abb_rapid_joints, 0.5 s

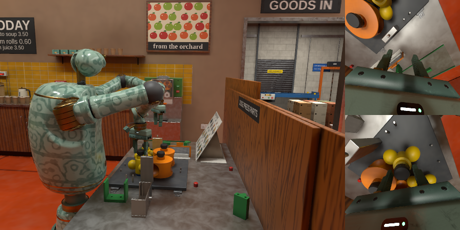R joints 113 3 -111 112 -103 77 -148, 322 33 1013, 1 0 -100, -77 64 -1, 53. L joints 131 55 -126 109 -102 95 -143, 443 304 1101, 0 0 -100, -34 94 0, 53. Torso joints 375. Base. Camera 266 -1201 1418, 17 97 -17, 98 -17 2
T_ROB_R: MoveAbsJ [112.6,2.9,-111.2,112.2,-103.0,77.0,-147.7], vmax, fine, tool0;
T_ROB_R: g_MoveTo 52.8;
T_ROB_L: MoveAbsJ [130.9,55.4,-125.8,108.6,-101.8,95.2,-143.4], vmax, fine, tool0;
T_ROB_L: g_MoveTo 53.3;
Set_torso [374.6];
Set_base [0.0,0.0,0.0];

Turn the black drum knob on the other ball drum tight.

T_ROB_R: MoveAbsJ [108.7,4.2,-108.1,112.0,-107.5,82.4,-103.9], vmax, fine, tool0;
T_ROB_R: g_MoveTo 0.0;
T_ROB_L: MoveAbsJ [130.8,55.4,-125.8,108.6,-101.9,95.0,-143.3], vmax, fine, tool0;
Set_torso [375.7];
Set_base [0.0,-0.1,0.0];
